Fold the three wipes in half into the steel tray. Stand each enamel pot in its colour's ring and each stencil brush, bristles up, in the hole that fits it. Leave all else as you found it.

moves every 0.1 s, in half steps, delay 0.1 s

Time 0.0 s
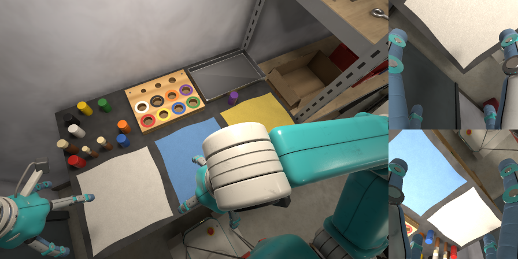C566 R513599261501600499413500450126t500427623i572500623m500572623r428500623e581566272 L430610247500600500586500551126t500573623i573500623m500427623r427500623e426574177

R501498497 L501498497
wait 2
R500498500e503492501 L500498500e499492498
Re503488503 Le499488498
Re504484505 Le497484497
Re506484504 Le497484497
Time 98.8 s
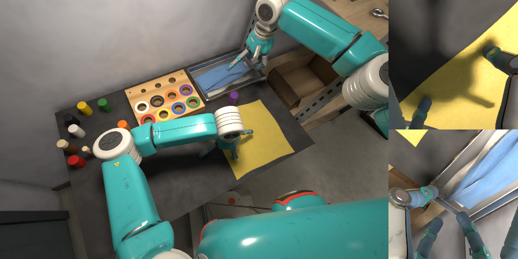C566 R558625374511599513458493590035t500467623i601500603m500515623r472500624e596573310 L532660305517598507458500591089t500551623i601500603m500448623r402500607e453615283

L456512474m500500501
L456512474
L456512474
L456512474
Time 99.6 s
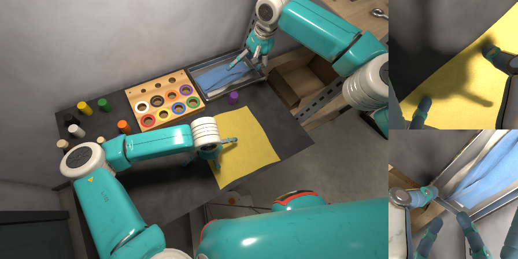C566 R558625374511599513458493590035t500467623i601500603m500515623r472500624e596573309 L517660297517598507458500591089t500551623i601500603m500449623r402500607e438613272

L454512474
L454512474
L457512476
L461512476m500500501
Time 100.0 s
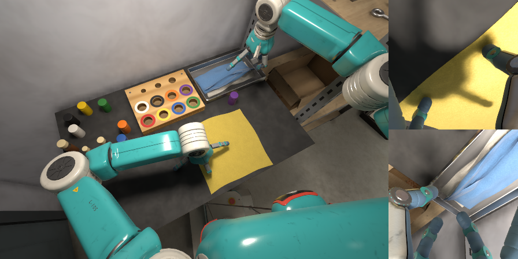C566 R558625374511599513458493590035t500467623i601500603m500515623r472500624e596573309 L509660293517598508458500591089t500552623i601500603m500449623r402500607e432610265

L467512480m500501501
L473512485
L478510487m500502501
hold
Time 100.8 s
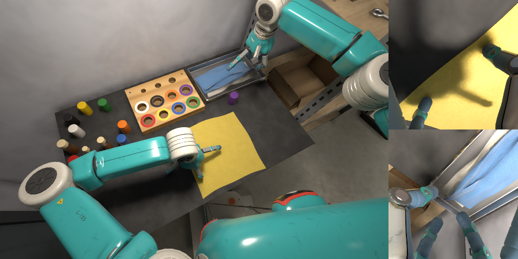C566 R558625374511599513458493590035t500467623i601500603m500515623r472500624e596573309 L504660290516598507458500591089t500552623i601500603m500450623r402500607e428608261

L494484496m500500501
R501496497 L499478496m500498500
L499476496
L499484498
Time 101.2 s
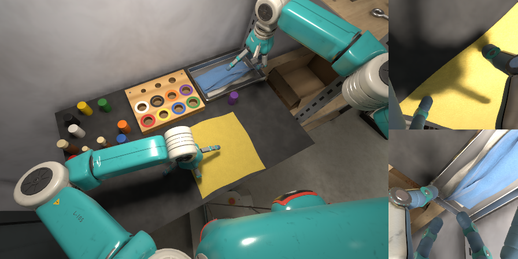C566 R558625374511599513458493590035t500467623i601500603m500515623r472500624e596573310 L503656290515599507458500591088t500552623i601500603m500450624r402500607e427606261

L499492498
hold
hold
Rt500503500m500503500r496500500
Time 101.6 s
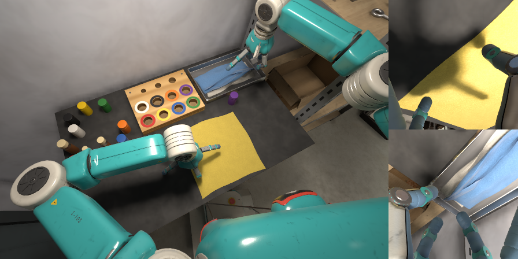C566 R557625374511599513458493590035t500467623i601500603m500515623r472500624e596573310 L503655290515599507458500591089t500552623i601500603m500449624r402500607e427605261

Rt500504502r492500501
Rt500504502m500503500
Rt500504502m500503500r492500501
Rt500504501m500503499r492500501
Rt500505501m500503499r492500501
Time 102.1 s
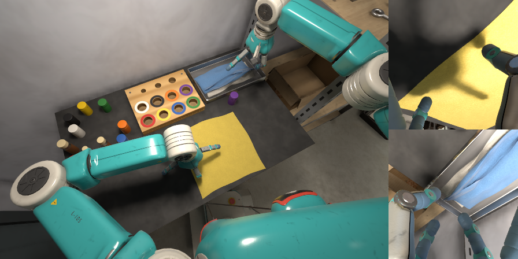C566 R558625374511599513458493590033t500472625i601500603m500518623r463500625e596573310 L503655290515599507458500591089t500552623i601500603m500449624r402500607e427605261

Rt500506501m500503500r492500500
Rt500507500m500505500r492500500
Rt500508499m500505501r492500500
Rt500509498m500505501r492500500
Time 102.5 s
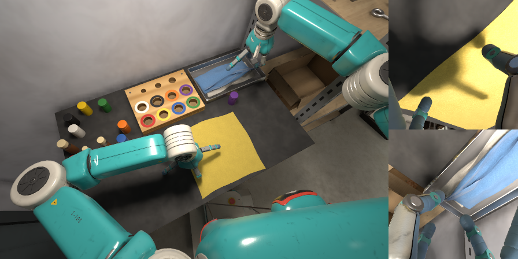C566 R558625374511599513458493590030t500479626i601500603m500522622r454500625e596573310 L503655290515599507458500591089t500552623i601500603m500449624r402500607e427605261

Rt500509497m500505500r492500499
Rt500507498m500505500r492500499
Rm500505500r492500499 B500500501
Rm500506501r492500499 B500500509
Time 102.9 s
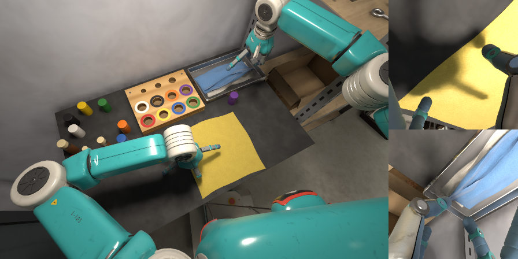C566 R558625374511599513458493590025t500489623i601500603m500528623r445500625e596573310 L503655290515599507458500591089t500552623i601500603m500449624r402500607e427605261

Rm500506501r492500498 B500500525
R499496496m500506500r492500498 B500500543
R496496495m500505500r492500498 L499496496 B500502555
Rm500505500r492500498 L497498499 B500504561
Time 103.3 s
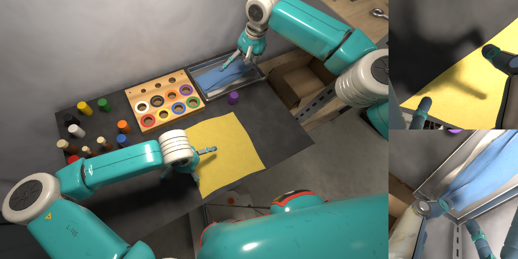C566 R545624372510599514450493586031t500490623i601500603m500534624r436500623e587573313 L498655284515599508450500587089t500552623i601500603m500449624r402500607e425605246

Rm500505500r492500497 B500506563
Rm500505500r492500497 B500508559
Rr492500497 B500510549
Rr492500497 B500512534
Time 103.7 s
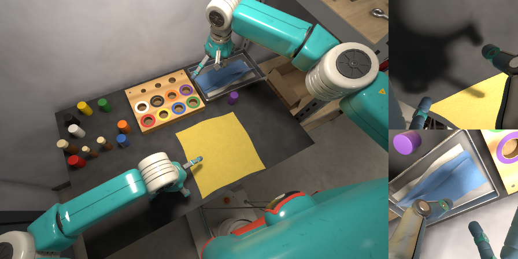C566 R518625367507599515435493575036t500490623i601500603m500540624r427500620e571573316 L488655272513599511435500576089t500552623i601500603m500449624r402500607e424605221

Rr493500496 B500514517
Rr493500496
R504494499r493500496 L504496499
Rr494500497
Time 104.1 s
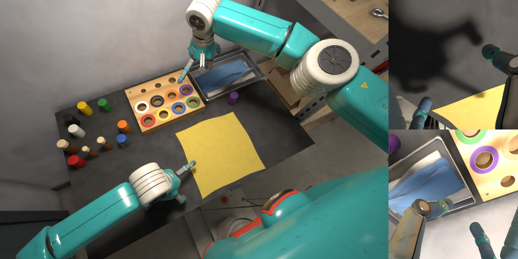C566 R512625366506599516431493572037t500490623i601500603m500541623r418500616e569573317 L486655269512599511431500573089t500552623i601500603m500449624r402500607e424605217

Rr495500497
Rr496500498
Rr496500498
hold
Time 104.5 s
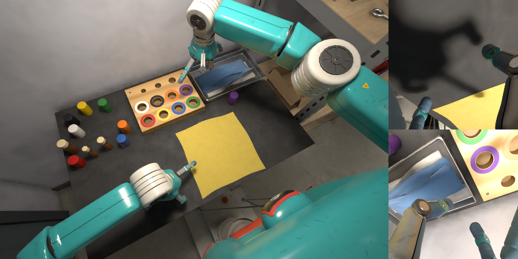C566 R512625366506599516431493572037t500490623i601500603m500541623r412500613e569573317 L487655269512599511431500573089t500552623i601500603m500449624r402500607e424605217

Rr497500498
Rr497500498
B500500500
R507498502500502500500
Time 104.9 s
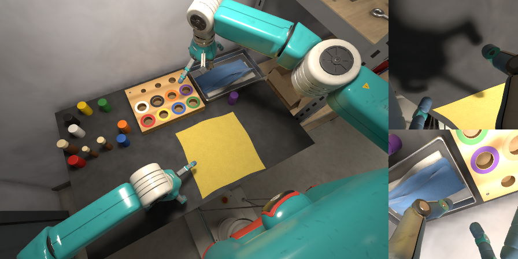C566 R512625366506599516431493572037t500490623i601500603m500541623r409500611e569573317 L487655269512599511431500573089t500552623i601500603m500449624r402500607e424605217

R513500506498504501500r498500499
R524504512496508501500r498500499
R532508518496510501500r498500499
R538514522496514501500r498500498
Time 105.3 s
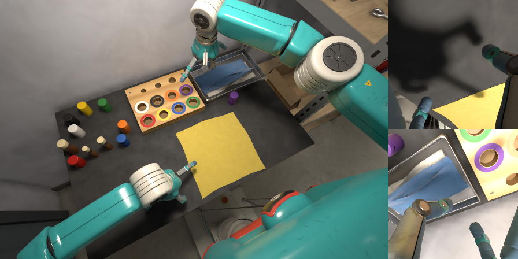C566 R516626368506599514434494575037t500490623i601500603m500541623r407500610e574573321 L487655269512599511431500573089t500552623i601500603m500449624r402500607e424605217

R543520524494516502500r497500498
R543522524493516503500
R543526524493516503500
R538528522494518502500r498500498
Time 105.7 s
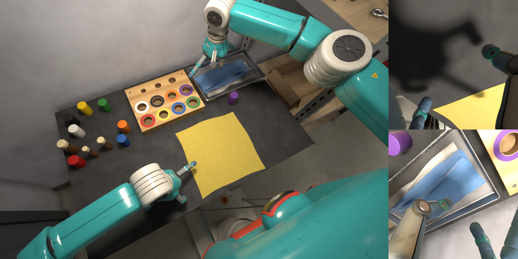C566 R525631373506599508444496583037t500490623i601500603m500541623r404500608e581576327 L487655269512599511431500573089t500552623i601500603m500449624r402500607e424605217

R535530519494518502500
R530532517494514502500
R526534514496510501500
R524538512498506501500
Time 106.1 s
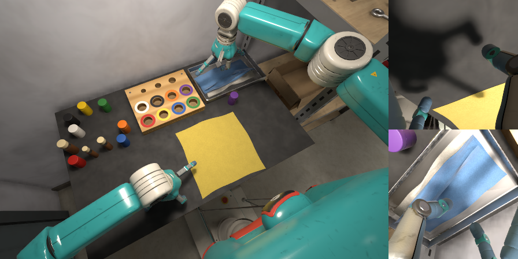C566 R532638377505600503454499589037t500490623i601500603m500541623r404500608e586580330 L487655269512599511431500573089t500552623i601500603m500449624r402500607e424605217

R521540511
R521542509
R515540507
R510534503
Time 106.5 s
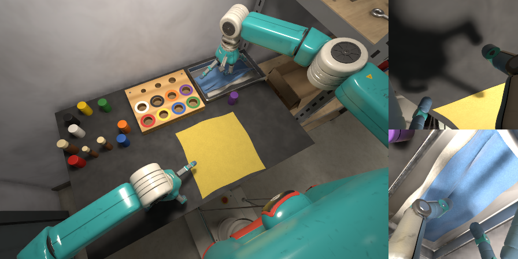C566 R537648380505600503456500590037t500490623i601500603m500541623r404500608e589586331 L487655269512599511431500573089t500552623i601500603m500449624r402500607e424605217

R506524500
R504512499
R503502501
hold
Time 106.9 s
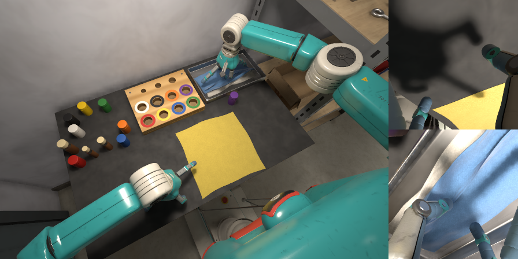C566 R538653380505600503456500590037t500490623i601500603m500541623r404500608e589588331 L487655269512599511431500573089t500552623i601500603m500449624r402500607e424605217

hold
R501496497
R501498497
R502500499
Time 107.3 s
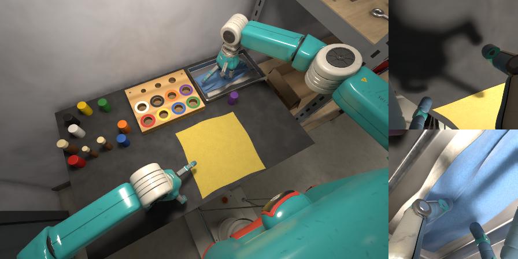C566 R538653380505600503456500590037t500490623i601500603m500541623r404500608e589588331 L487655269512599511431500573089t500552623i601500603m500449624r402500607e424605217

R501502497
R499502498
R500502500
hold
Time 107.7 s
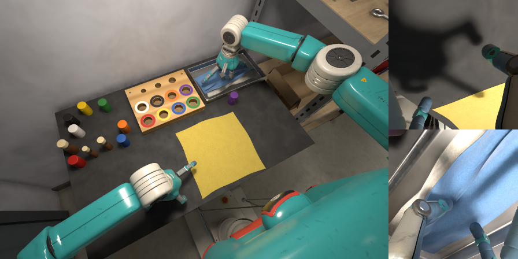C566 R538654380505600503455500590037t500490623i601500603m500541623r404500608e588589331 L487655269512599511431500573089t500552623i601500603m500449624r402500607e424605217

R502500499
R502502499
R502502499
R501502497
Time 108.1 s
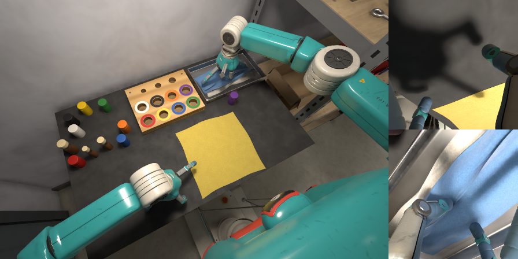C566 R538655380505600503455500590037t500490623i601500603m500541623r404500608e588589331 L487655269512599511431500573089t500552623i601500603m500449624r402500607e424605217

R501502497
R502502499
hold
R499500498
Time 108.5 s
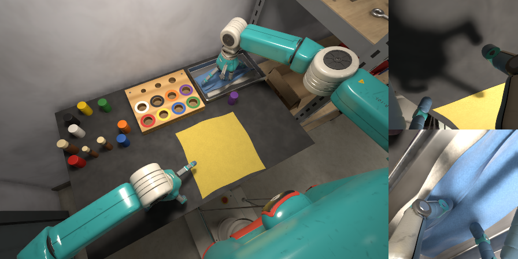C566 R538656380505600503456500590037t500490623i601500603m500541623r404500608e588590331 L487655269512599511431500573089t500552623i601500603m500449624r402500607e424605217

R501500497
hold
hold
hold
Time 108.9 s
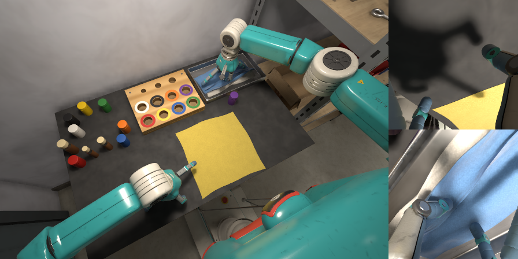C566 R538657380505600503455500590037t500490623i601500603m500541623r404500608e588590331 L487655269512599511431500573089t500552623i601500603m500449624r402500607e424605217

hold
R500498500
R500500500
R499502498
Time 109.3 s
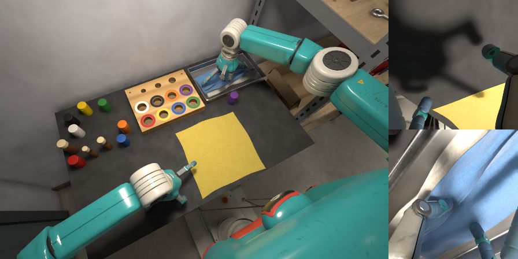C566 R538657381505600503456500590037t500490623i601500603m500541623r404500608e588590331 L487655269512599511431500573089t500552623i601500603m500449624r402500607e424605217

R501502497
R501502497
hold
R501502497
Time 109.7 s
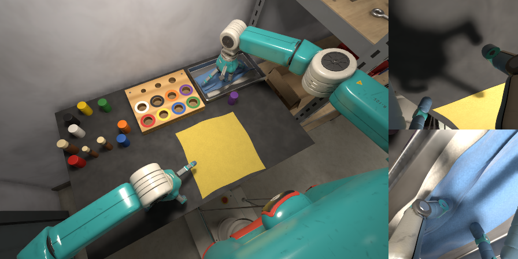C566 R538658380505600503455500590037t500490623i601500603m500541623r404500608e588591331 L487655269512599511431500573089t500552623i601500603m500449624r402500607e424605217

R502502499
R502502499
hold
R501502497
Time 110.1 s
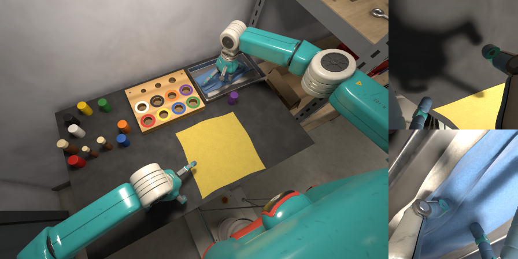C566 R538658380505600503455499590037t500490623i601500603m500541623r404500608e588591331 L487655269512599511431500573089t500552623i601500603m500449624r402500607e424605217

hold
hold
Rt500496499
hold
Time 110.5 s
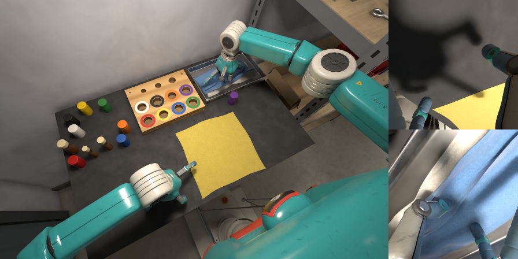C566 R538659380505600503456499590037t500490623i601500603m500541623r404500608e588591331 L487655269512599511431500573089t500552623i601500603m500449624r402500607e424605217

Rt500496499
Rt500495500
Rt500494500
Rt500493501
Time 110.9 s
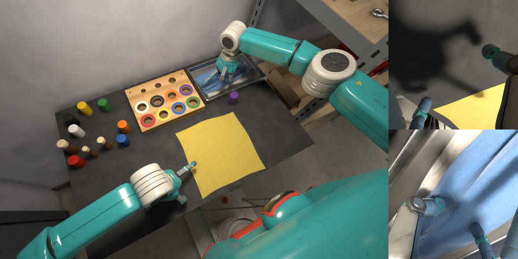C566 R538659381505600503456499590042t500485622i601500603m500541623r404500608e588591331 L487655269512599511431500573089t500552623i601500603m500449624r402500607e424605217

Rt500492501
Rt500492501
Rt500491501
Rt500491501
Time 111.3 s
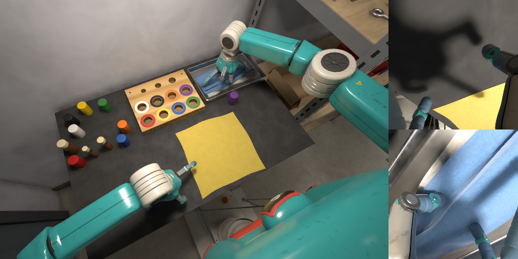C566 R538659381505600503456499590051t500477623i601500603m500541623r404500608e588591331 L487655269512599511431500573089t500552623i601500603m500449624r402500607e424605217

R501502497t500490501
Rt500490501
Rt500490501
Rt500489501
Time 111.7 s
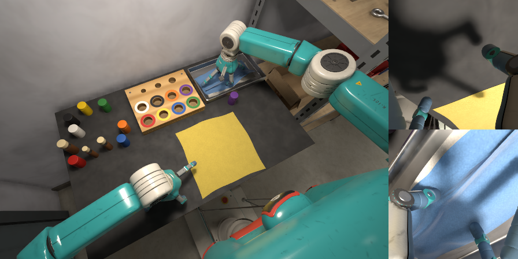C566 R538659381505600503456499590058t500469623i601500603m500540623r404500608e588591331 L487655269512599511431500573089t500552623i601500603m500449624r402500607e424605217

Rt500489501
Rt500490500
Rt500490500
hold
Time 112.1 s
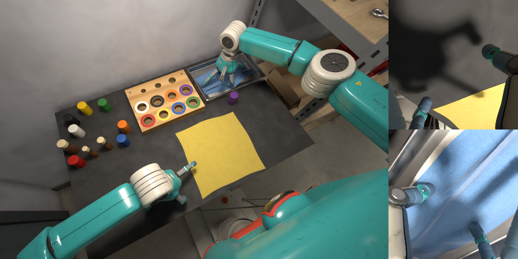C566 R538659381505600503456499590066t500460623i601500603m500540623r404500608e588591331 L487655269512599511431500573089t500552623i601500603m500449624r402500607e424605217

hold
hold
hold
R501490497
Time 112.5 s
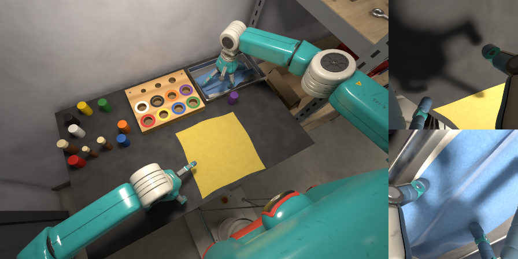C566 R538659381505600503456499590071t500455623i601500603m500540623r404500608e588591331 L487655269512599511431500573089t500552623i601500603m500449624r402500607e424605217

R501480497
R499468498
R497458497
R494452496498500501500
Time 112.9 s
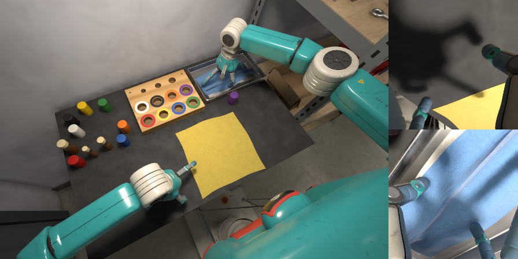C566 R538654380505600503455500590074t500454623i601500603m500541623r404500608e589588331 L487655269512599511431501573089t500552623i601500603m500449624r402500607e424605217

R496470495
hold
hold
R497492497
